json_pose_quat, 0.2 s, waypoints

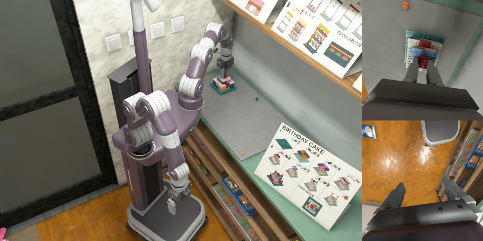R 325 -254 965, 0 0 -100, 0 100 0, 94. L -23 660 926, 0 0 -100, 40 92 1, 24. Base. Camera 821 -866 2231, -44 56 -70, 80 60 -2
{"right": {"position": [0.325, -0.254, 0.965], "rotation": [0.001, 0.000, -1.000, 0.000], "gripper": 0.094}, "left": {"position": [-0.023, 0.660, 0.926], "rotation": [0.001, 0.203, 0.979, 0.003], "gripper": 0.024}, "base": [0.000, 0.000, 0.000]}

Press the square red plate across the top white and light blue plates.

{"left": {"position": [-0.023, 0.660, 0.918], "rotation": [0.000, 0.203, 0.979, 0.002], "gripper": 0.013}}
